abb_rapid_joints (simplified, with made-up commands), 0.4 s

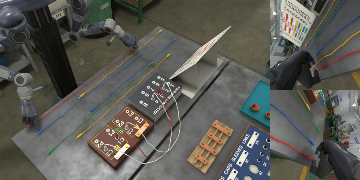R joints 107 72 -123 124 9 -65 47, 330 -431 32, -9 -43 -90, 98 -21 0, 10, tips 17 29 106, 18 65 107, 6 43 75, -10 40 67, -22 39 59. L joints 21 -16 0 129 -17 -72 -16, 327 375 34, -11 42 -90, -97 -26 0, 10, tips 17 -29 106, 17 -65 108, 6 -44 74, -10 -40 66, -22 -39 60. Torso joints 554. Base. Camera 1149 -499 1058, -42 46 -78, 74 67 -1
T_ROB_R: MoveAbsJ [106.9,71.6,-123.3,124.1,9.0,-65.1,47.0], v10, fine, tool0;
T_ROB_R: g_MoveTo 9.8;
T_ROB_R: Set_thumb [17.2,29.2,106.2];
T_ROB_R: Set_index [17.9,64.8,107.4];
T_ROB_R: Set_middle [5.8,43.1,74.5];
T_ROB_R: Set_ring [-9.8,40.3,66.6];
T_ROB_R: Set_little [-21.6,39.2,59.2];
T_ROB_L: MoveAbsJ [21.0,-15.6,0.4,128.8,-17.1,-72.4,-15.9], v10, fine, tool0;
T_ROB_L: g_MoveTo 10.0;
T_ROB_L: Set_thumb [17.3,-29.3,106.2];
T_ROB_L: Set_index [17.5,-64.8,107.8];
T_ROB_L: Set_middle [6.2,-43.6,74.2];
T_ROB_L: Set_ring [-9.8,-40.3,66.0];
T_ROB_L: Set_little [-21.6,-39.4,59.6];
Set_torso [553.7];
Set_base [0.0,0.0,0.0];

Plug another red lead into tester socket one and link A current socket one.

T_ROB_R: MoveAbsJ [106.7,71.2,-123.2,124.1,8.9,-65.4,47.0], v10, fine, tool0;
T_ROB_R: Set_thumb [17.2,29.0,105.9];
T_ROB_R: Set_index [17.8,64.8,107.3];
T_ROB_R: Set_middle [5.8,43.2,74.7];
T_ROB_R: Set_ring [-9.8,40.3,66.7];
T_ROB_R: Set_little [-21.3,39.0,58.6];
T_ROB_L: MoveAbsJ [21.0,-15.7,0.4,128.7,-17.1,-72.2,-15.7], v10, fine, tool0;
T_ROB_L: Set_thumb [17.4,-29.4,106.9];
T_ROB_L: Set_index [17.1,-64.9,107.8];
T_ROB_L: Set_middle [6.1,-43.6,74.3];
T_ROB_L: Set_ring [-9.9,-40.3,66.1];
T_ROB_L: Set_little [-21.3,-39.4,59.7];
